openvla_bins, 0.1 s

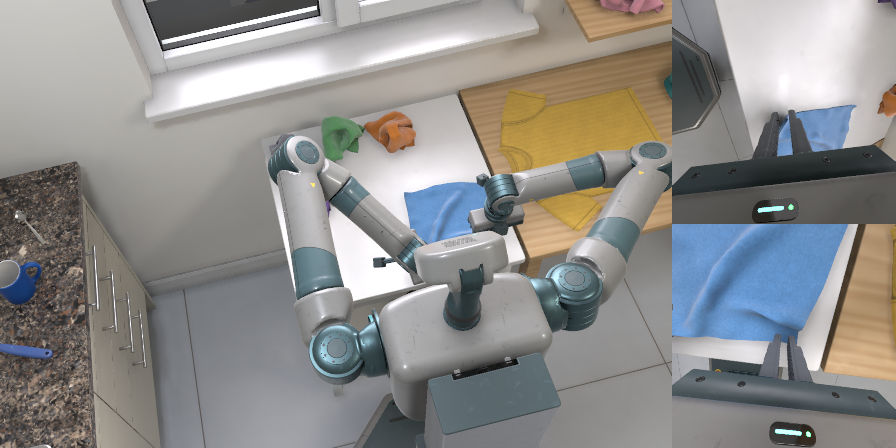R 405 53 1976, 7 49 87, 97 -23 5, 13. L 206 93 1958, 11 9 99, -32 -94 12, 18. Base. Camera 2536, -8 -52 -85

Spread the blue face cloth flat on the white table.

127 126 123 128 127 124 26 126 131 123 126 128 128 36 128 128 128
